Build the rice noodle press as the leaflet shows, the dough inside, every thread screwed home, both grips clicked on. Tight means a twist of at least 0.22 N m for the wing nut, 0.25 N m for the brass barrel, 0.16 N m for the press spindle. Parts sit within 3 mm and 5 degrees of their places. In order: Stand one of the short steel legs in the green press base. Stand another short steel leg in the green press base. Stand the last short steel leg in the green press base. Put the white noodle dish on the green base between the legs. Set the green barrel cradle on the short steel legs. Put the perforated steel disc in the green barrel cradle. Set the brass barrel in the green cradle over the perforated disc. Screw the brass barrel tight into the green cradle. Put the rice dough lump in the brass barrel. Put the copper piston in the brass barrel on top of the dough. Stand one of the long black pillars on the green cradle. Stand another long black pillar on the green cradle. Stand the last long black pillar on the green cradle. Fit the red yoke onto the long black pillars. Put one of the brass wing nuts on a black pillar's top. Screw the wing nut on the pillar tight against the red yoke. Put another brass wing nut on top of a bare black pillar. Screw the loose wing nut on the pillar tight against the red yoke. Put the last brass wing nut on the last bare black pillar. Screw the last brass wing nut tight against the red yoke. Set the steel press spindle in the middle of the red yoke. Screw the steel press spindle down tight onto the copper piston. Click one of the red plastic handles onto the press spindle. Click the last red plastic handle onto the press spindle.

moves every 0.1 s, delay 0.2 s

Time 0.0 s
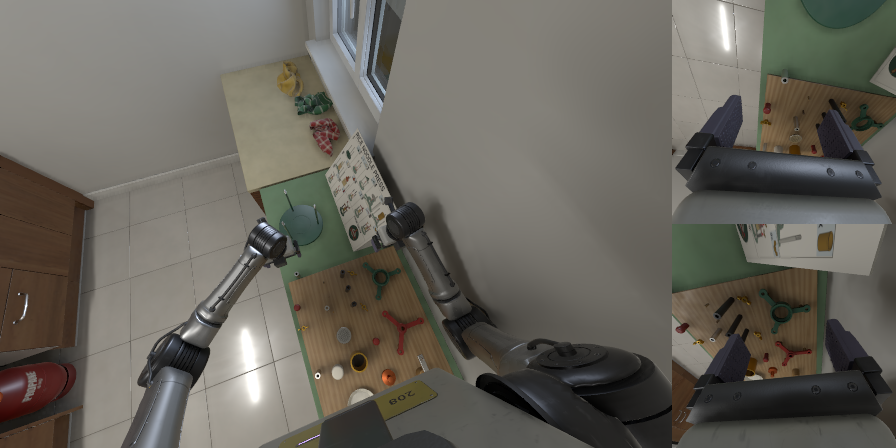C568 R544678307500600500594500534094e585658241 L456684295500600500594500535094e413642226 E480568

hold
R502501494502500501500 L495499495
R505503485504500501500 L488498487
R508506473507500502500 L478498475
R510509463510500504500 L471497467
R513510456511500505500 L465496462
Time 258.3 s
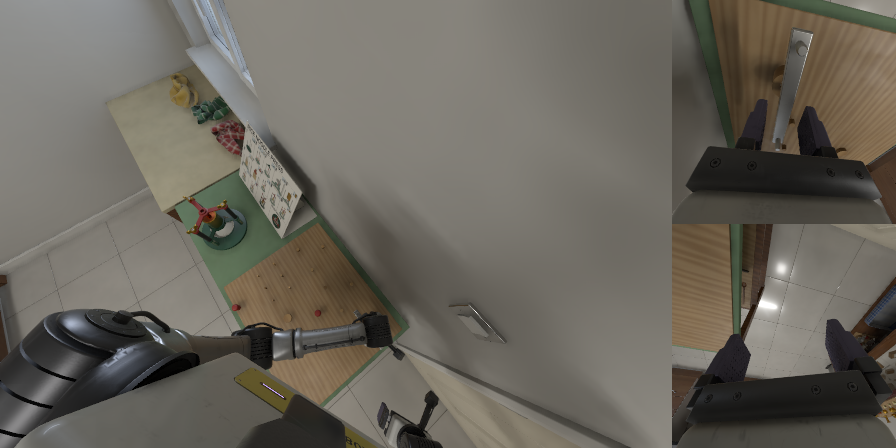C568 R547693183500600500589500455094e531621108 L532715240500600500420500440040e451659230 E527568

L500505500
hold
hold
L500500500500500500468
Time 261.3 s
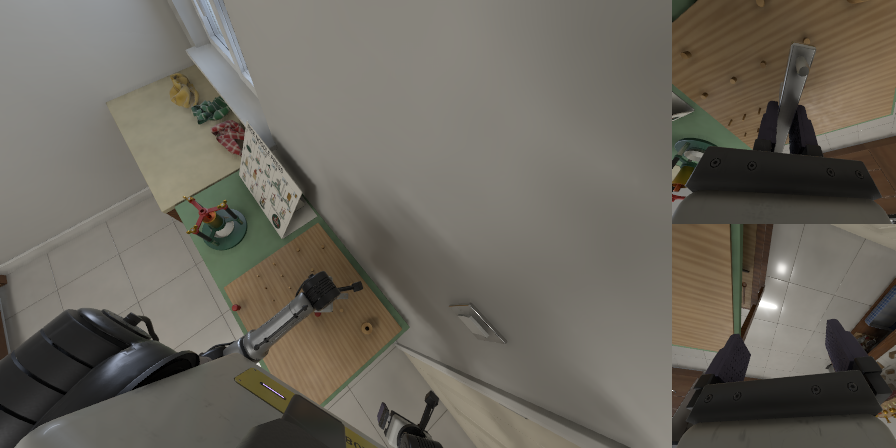C568 R547692184500600500589500455094e531621107 L492690266501600500509500400018e430658216 E527568

L454489531500466501500
L454490531500466501500
L454490531501467501500
L454489531501467500500
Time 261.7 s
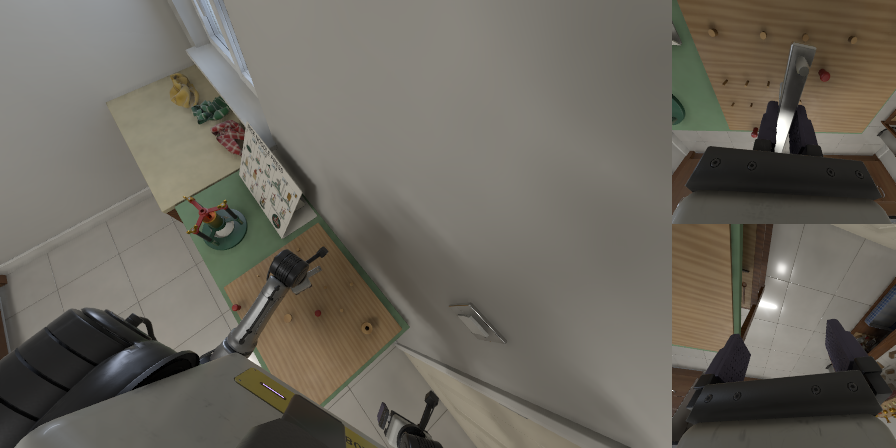C568 R547693184500600500589500455094e531621107 L472685279500600499555499416018e429657212 E527568

L454489531500466500500
L454489531500466501500
L455489531500467501500
L460491528500471501500e494504525
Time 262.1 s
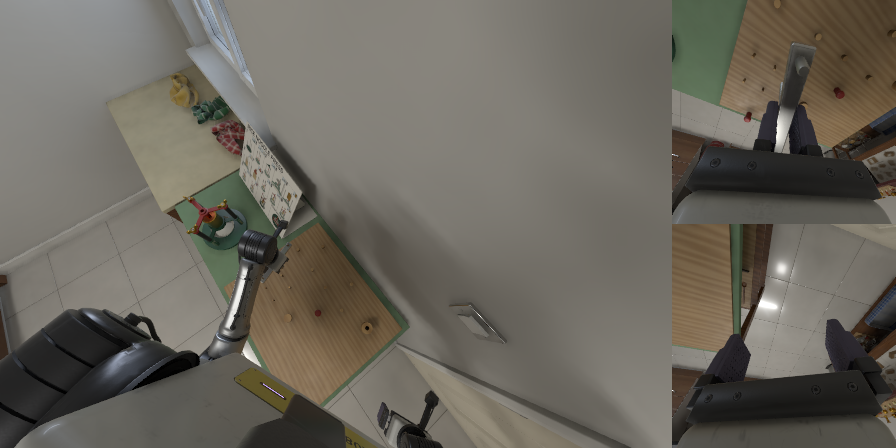C568 R547693183500600500589500455094e531621108 L452681292501600500588499452018e432658215 E527568

L465492524500475501500e459500527
L465492523500475501500e442496527
L459491526500472500500e448492528
L456489529501469500500e459491528
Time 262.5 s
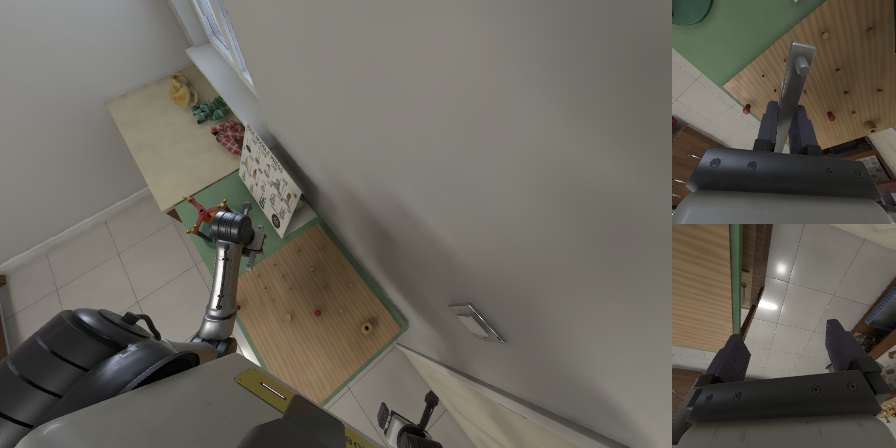C568 R547693183500600500589500455094e531621107 L436677302500600500600500492018e426659225 E527568

L455488531501468500500e466490528
L454489531500467500500e472490528
L454489531500467500500e478490528
L454488530500467501500e482490527
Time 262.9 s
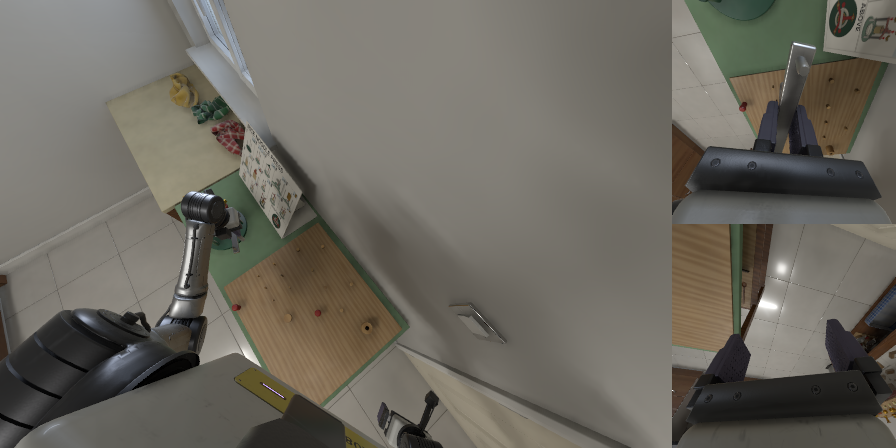C568 R547692183500600500589500455094e531621107 L417673315500600500593500537018e408655237 E527568

L454488530501467501500e485490528
L454488530501468501500e487490529
L456489529500469501500e483486528
L460490527500471500500e476481524
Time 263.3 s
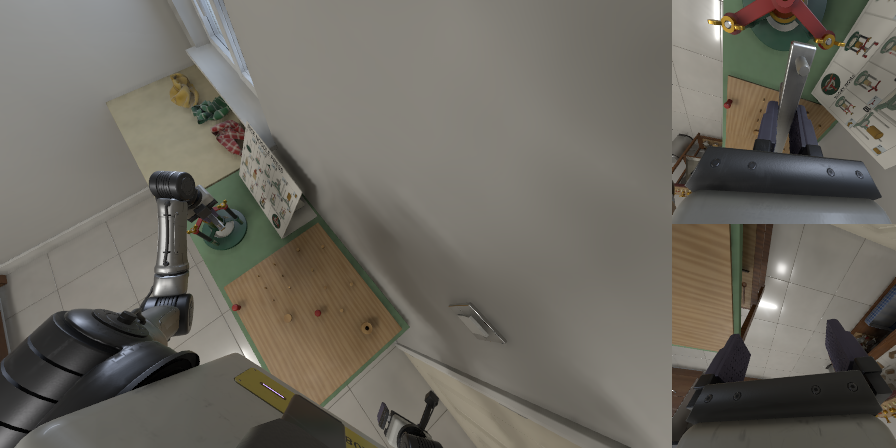C568 R547693184500600500589500455094e531621107 L397669328500600500564500577018e399651249 E527568

L467491522501476500500e476481518
L474493516500482501500e480484513
L482496512500487501500e484487509
L488497509500491500500e486489505
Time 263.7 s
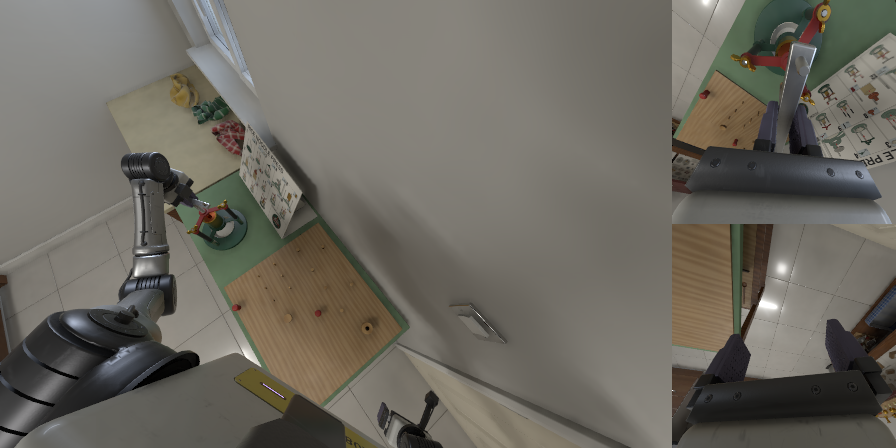C568 R547693184500600500589500455094e531621107 L381665338501600500529500596018e391644260 E527568

L493498505e491493502
hold
L500499499500500501500
hold
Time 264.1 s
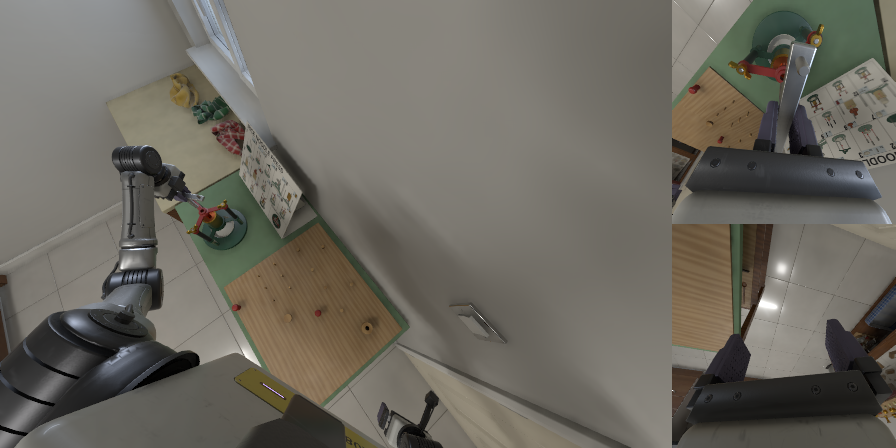C568 R547692184500600500589500455094e531621107 L377664341500600500518500598018e385639263 E527568

L500499500500500500500
hold
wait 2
L500507501e495498497
L501515501e492496495
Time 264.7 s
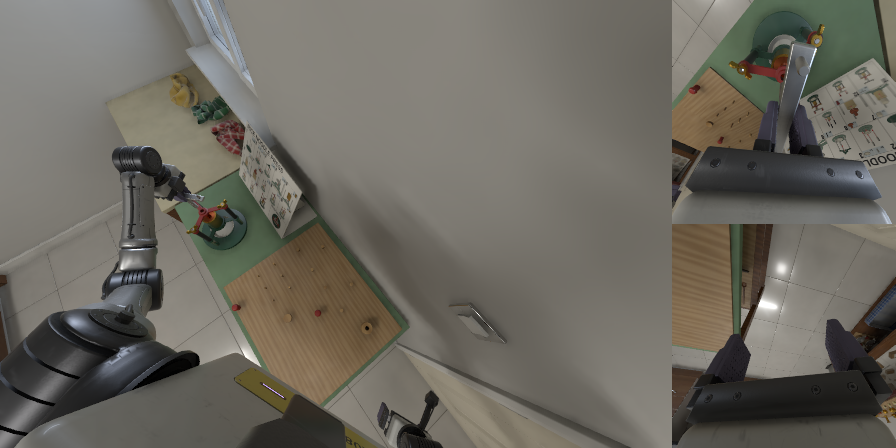C568 R547692184500600500589500455094e531621107 L377664341500600500518500598018e385639263 E527568

L501516500e495498495
L500513500e500500496
L500510500
L500507500
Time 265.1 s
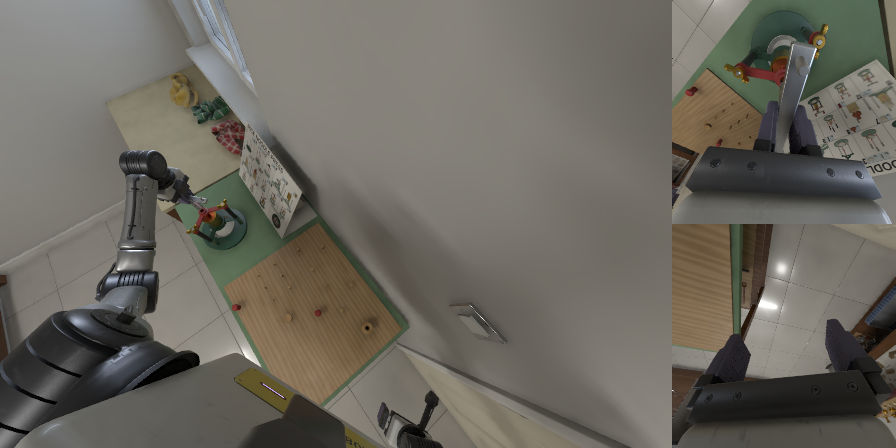C568 R547692183500600500589500455094e531621107 L377669341500600500518500598018e383638261 E527568

hold
hold
hold
L501501501500522500500
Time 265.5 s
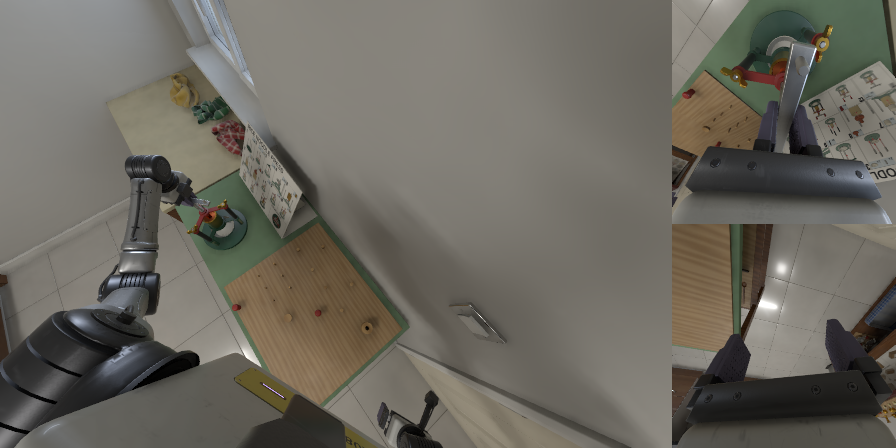C568 R547693184500600500589500455094e531621108 L377672341500600500518500598018e384639261 E527568

L500501501500544500500
L500501501500552500500
L500501501500553500500
L500501501500553500500
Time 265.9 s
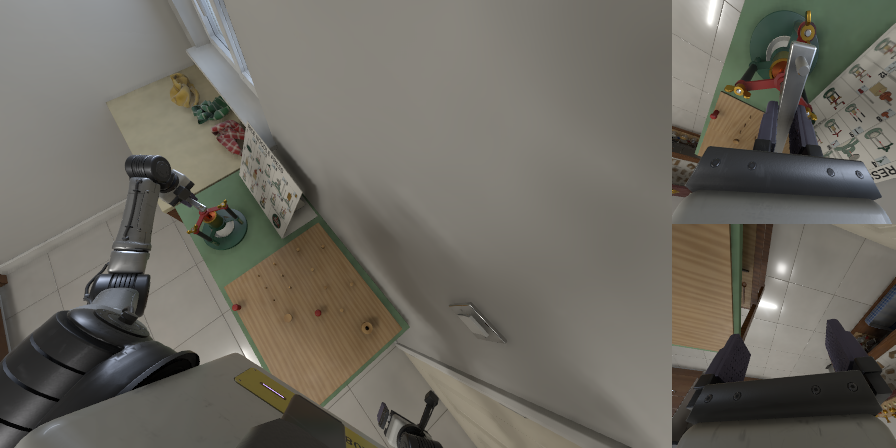C568 R547693183500600500589500455094e531621108 L377672341500600500556500583018e379636260 E527568

L500501501500553500500
L500501501500553500500
L500501501500553500500
L500501501500553500500
